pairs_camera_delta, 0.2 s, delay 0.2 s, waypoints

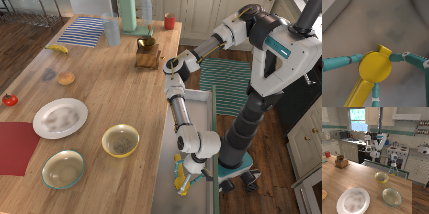R 94 338 915, -23 73 64, -97 -9 -24, 57, tips 0 -34 198, 30 18 199, -31 18 199. Base. Camera 971, 1 -65 -76

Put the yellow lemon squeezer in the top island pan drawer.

position x=+0 y=+18 z=+20 rotation rx=-0.1 ry=-0.1 rz=+0.0 grip=-15 thumb thumb_x=+0 thumb_y=+28 thumb_z=-7 index index_x=-35 index_y=-18 index_z=-12 middle middle_x=+37 middle_y=-21 middle_z=-14 | base forward=+0 left=+0 turn_left=+0.0
